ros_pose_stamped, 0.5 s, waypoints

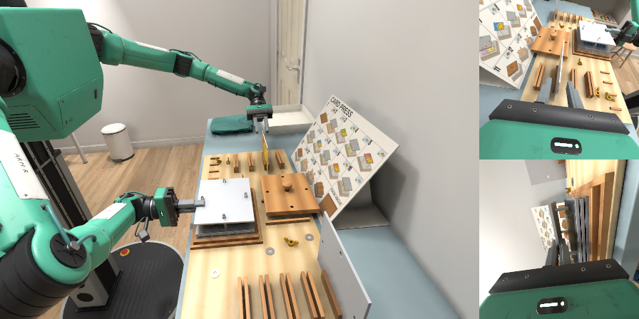R 456 -174 885, 100 0 -4, -4 0 -100, 4. L 682 220 926, 0 -87 -50, -100 0 0, 31. Base. Camera 576 -731 1360, 0 86 -51, 100 -5 -7
right_pose: {position: {x: 0.4556, y: -0.1744, z: 0.8853}, orientation: {x: -0.509, y: 0.508, z: -0.491, w: 0.491}}
right_gripper: {position: 0.0040}
left_pose: {position: {x: 0.6823, y: 0.2196, z: 0.9264}, orientation: {x: 0.613, y: -0.612, z: 0.354, w: 0.353}}
left_gripper: {position: 0.0306}
base: {forward: 0.0000, left: 0.0000, turn_left: 0.000}

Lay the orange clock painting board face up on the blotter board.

right_pose: {position: {x: 0.4559, y: -0.1747, z: 0.8732}, orientation: {x: -0.522, y: 0.523, z: -0.476, w: 0.477}}
right_gripper: {position: 0.0190}
left_pose: {position: {x: 0.6820, y: 0.1969, z: 0.9136}, orientation: {x: 0.613, y: -0.615, z: 0.350, w: 0.351}}
left_gripper: {position: 0.0000}
